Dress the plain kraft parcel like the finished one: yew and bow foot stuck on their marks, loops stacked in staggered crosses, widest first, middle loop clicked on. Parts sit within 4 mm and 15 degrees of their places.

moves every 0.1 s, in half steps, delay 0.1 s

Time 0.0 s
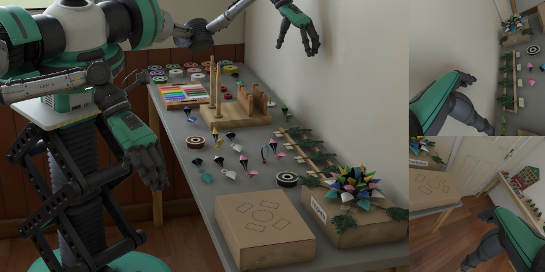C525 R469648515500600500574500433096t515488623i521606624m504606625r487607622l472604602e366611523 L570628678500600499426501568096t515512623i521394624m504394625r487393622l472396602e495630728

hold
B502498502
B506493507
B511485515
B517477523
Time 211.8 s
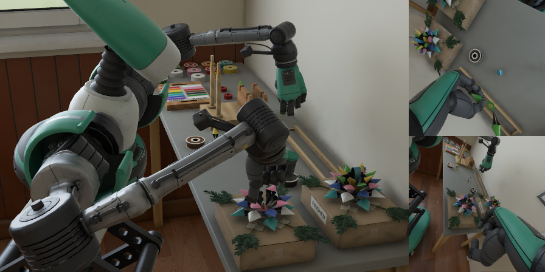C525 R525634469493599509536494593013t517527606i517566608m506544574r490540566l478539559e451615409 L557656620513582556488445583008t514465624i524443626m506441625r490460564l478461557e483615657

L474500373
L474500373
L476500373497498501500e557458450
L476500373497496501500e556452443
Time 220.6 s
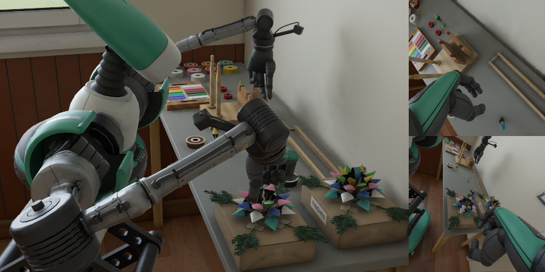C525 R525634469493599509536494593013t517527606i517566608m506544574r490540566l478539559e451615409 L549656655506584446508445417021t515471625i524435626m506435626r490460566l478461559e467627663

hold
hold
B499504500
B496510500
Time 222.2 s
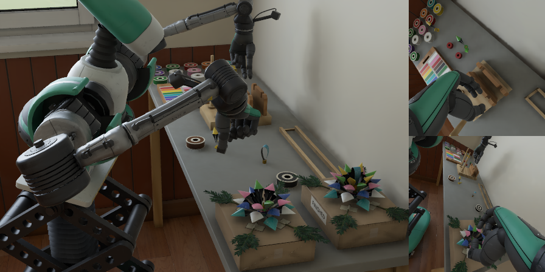C525 R512634522493599509536494593013t517527606i517566608m506544574r490540566l478539559e438615462 L536656708505584446508446416021t515471625i524435626m506435626r490460566l478461559e454627715

B485541499
B487535500
B490528500
B492521500
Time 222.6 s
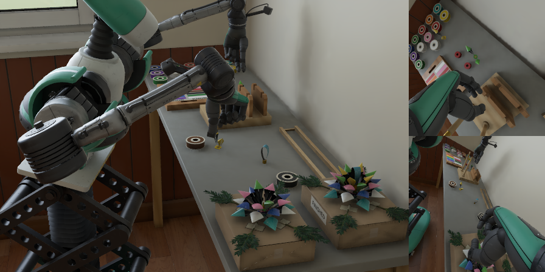C525 R508634538493599509537494593013t517527606i517566608m506544574r490540566l478539559e434615477 L532656724505584446508446416021t515471625i524435626m506435626r490460566l478461559e450627731

B495514500
B497507500
hold
hold
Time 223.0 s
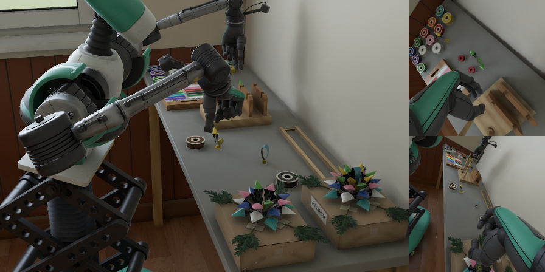C525 R507634541493599509537494593013t517527606i517566608m506544574r490540566l478539559e433615481 L532656727505584446508446416021t515471625i524435626m506435626r490460566l478461559e450627735

hold
hold
hold
hold
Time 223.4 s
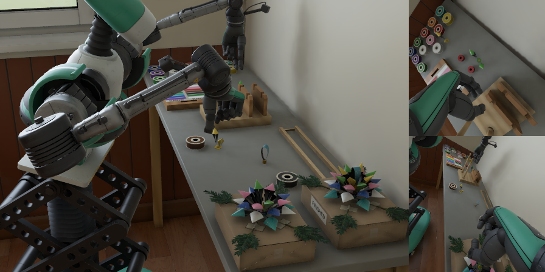C525 R507634541493599509537494593013t517527606i517566608m506544574r490540566l478539559e433615481 L532656727505584446508446416021t515471625i524435626m506435626r490460566l478461559e450627735

hold
hold
L501510525
L503520555
L505530582
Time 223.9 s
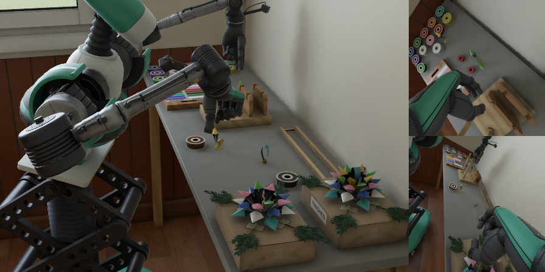C525 R507634541493599509537494593013t517527606i517566608m506544574r490540566l478539559e433615481 L532657730505584446508446416021t515471625i524435626m506435626r490460566l478461559e449628735

L507536596
L508542604500500500500
L508544608
L507544610500500500500
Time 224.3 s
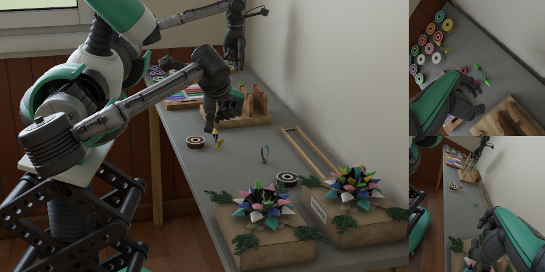C525 R507634541493599509537494593013t517527606i517566608m506544574r490540566l478539559e433615481 L533665750505584445508445417021t515471625i524435626m506435626r490460566l478461559e452626735

L509544606
L508544590
L508544568
L507536532
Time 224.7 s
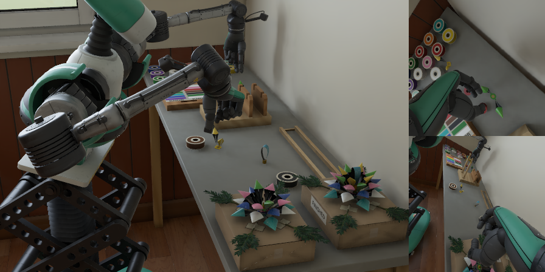C525 R507634541493599509537494593013t517527606i517566608m506544574r490540566l478539559e433615481 L534674771505583445508445417021t515471625i524435626m506435626r490460566l478461559e462623731

L505528504
L501516494
hold
hold
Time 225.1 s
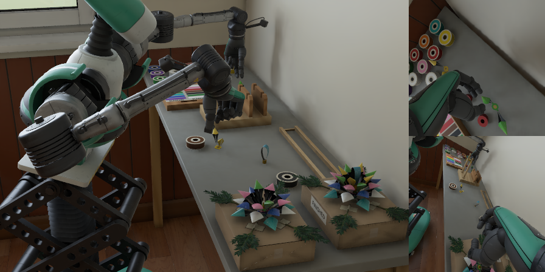C525 R507634541493599509537494593013t517527606i517566608m506544574r490540566l478539559e433615481 L535680773505584446508446416021t515471625i524435626m506435626r490460566l478461559e462623731

hold
L503514493
L506528487
L503532484
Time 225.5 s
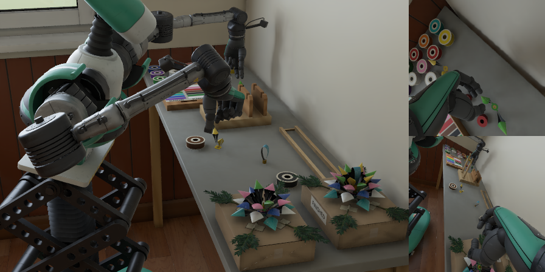C525 R507634541493599509537494593013t517527606i517566608m506544574r490540566l478539559e433615481 L536681772505584446508446416021t515471625i524435626m506435626r490460566l478461559e462624731

L502526486
L500520487
L501516489
L500512491
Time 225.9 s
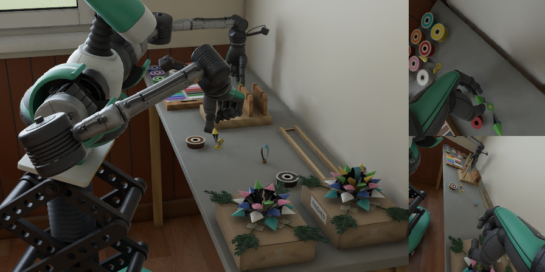C525 R507634541493599509537494593013t517527606i517566608m506544574r490540566l478539559e433615481 L536687769505584446508446416021t515471625i524435626m506435626r490460566l478461559e461625732

L501508494
L499504497
hold
L500500500
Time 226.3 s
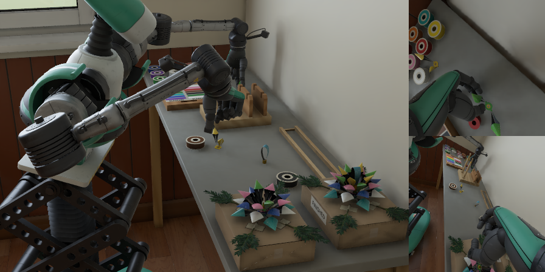C525 R507634541493599509537494593013t517527606i517566608m506544574r490540566l478539559e433615481 L536688768505584446508446416021t515471625i524435626m506435626r490460566l478461559e460625732

Lt500496500i500505500m500503500
Lt500493500i500507500m500506500
Li500507500
Lt500494500i500507500m500506500
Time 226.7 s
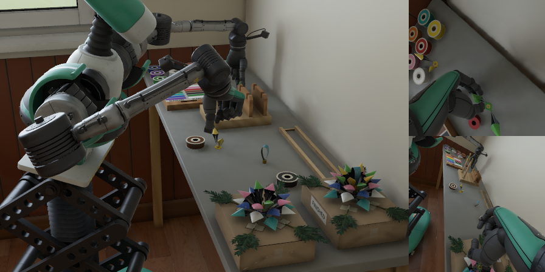C525 R507634541493599509537494593013t517527606i517566608m506544574r490540566l478539559e433615481 L536689768505584446508446416010t515466625i524441626m506440626r490460566l478461559e460625732

Lt500494500i500507500m500506500
Lt500497499i499503499m500502499
Lt500496498i499502498r500500499l501500499
hold
